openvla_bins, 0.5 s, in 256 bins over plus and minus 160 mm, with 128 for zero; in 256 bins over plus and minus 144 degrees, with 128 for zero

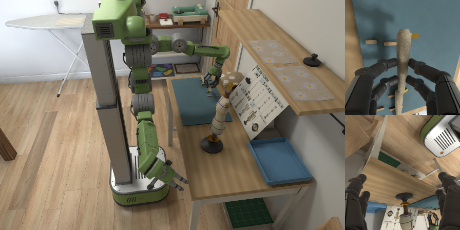R -5 273 1087, 29 36 88, -75 -49 45, 126, tips 18 -74 147, 18 74 147, -18 74 147, -18 -74 147. L 259 -211 1702, -29 77 57, -95 -14 -28, 15, tips 18 16 146, 18 -15 146, -18 -14 145, -18 13 146. Base. Camera 1049, 1 -75 -67

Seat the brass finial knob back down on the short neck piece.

128 128 128 128 128 128 255 128 128 128 128 128 128 128 128 128 128 128 128 128 150 147 128 128 127 1 128 127 127 128 129 126 128 129 126 128 127 126 128 128 128
